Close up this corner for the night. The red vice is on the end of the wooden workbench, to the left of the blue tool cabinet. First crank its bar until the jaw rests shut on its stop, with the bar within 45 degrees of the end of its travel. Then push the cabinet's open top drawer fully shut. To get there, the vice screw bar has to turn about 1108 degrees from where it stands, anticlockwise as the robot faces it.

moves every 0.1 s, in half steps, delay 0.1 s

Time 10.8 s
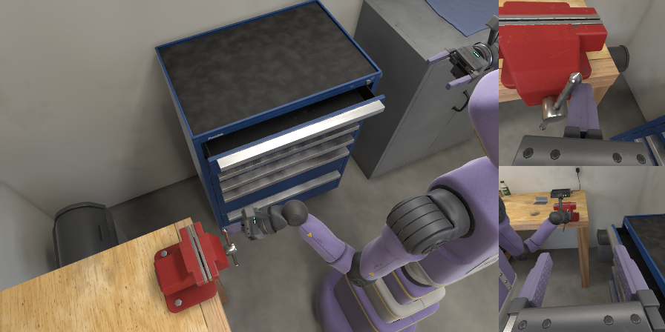C559 R606650399407507463463492592068e672689387 L477706322406534490489500599000e564717298

L521520407e547494441
L515538426
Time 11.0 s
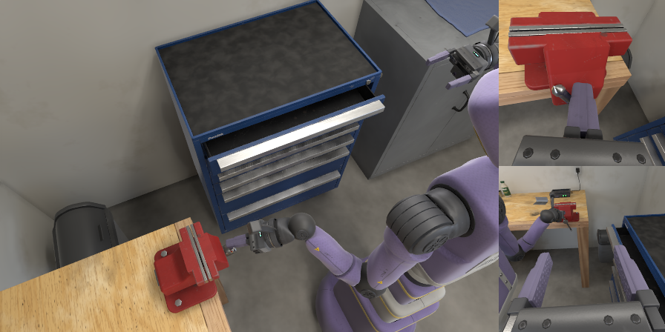C559 R606650399407507463463492592068e672689387 L480707312406533490490500599000e570717291

L510544453
L505540478
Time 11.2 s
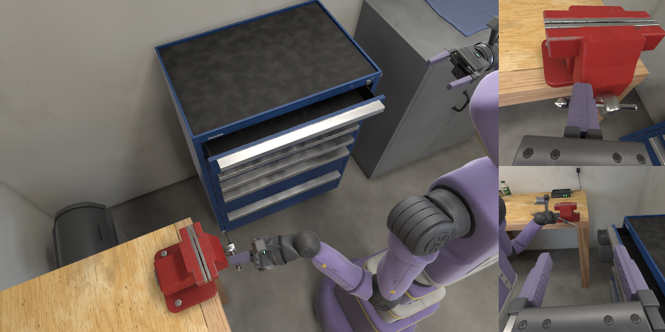C559 R606650398407507463462492592068e672689387 L482711305406533490490499599000e574716287

L503530487
L502522490
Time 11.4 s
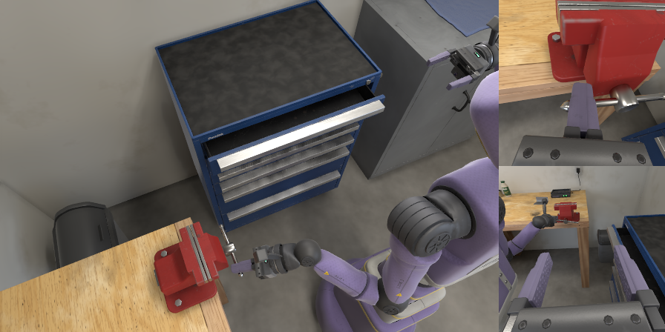C559 R606650399407507463463492592068e672689387 L482716303406533490489500599000e576716287

hold
hold
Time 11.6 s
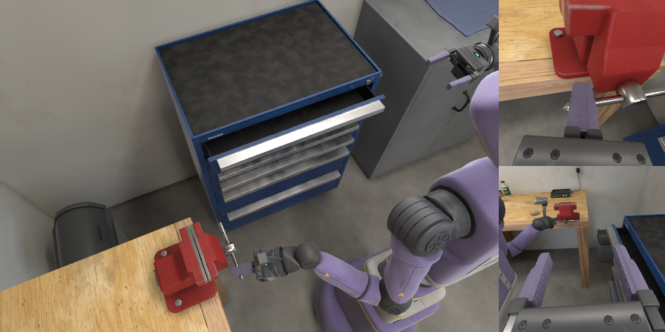C559 R606650399407507463463492592068e672689387 L482717303406533490489500599000e577716287

L504502498
L513494503
